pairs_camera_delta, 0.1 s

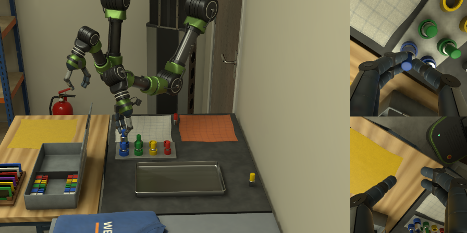R -446 -142 2147, -2 89 46, 78 -28 56, 40, tips 0 -29 145, 12 28 146, -12 28 146. L -209 61 1944, -5 87 50, 59 43 -68, 7, tips 0 12 145, 12 -10 146, -12 -13 146. Base. Camera 1868, 2 -89 -46

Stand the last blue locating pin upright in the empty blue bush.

R: position x=+0 y=+0 z=+0 rotation rx=+0.0 ry=+0.0 rz=+0.1 grip=-1 thumb thumb_x=+0 thumb_y=+0 thumb_z=+0 index index_x=+0 index_y=+0 index_z=+0 middle middle_x=+0 middle_y=+0 middle_z=+0 | L: position x=+0 y=+1 z=+2 grip=-7 thumb thumb_x=+0 thumb_y=-12 thumb_z=-5 index index_x=+0 index_y=+10 index_z=-4 middle middle_x=+0 middle_y=+12 middle_z=-5 | base forward=+0 left=+0 turn_left=+0.0
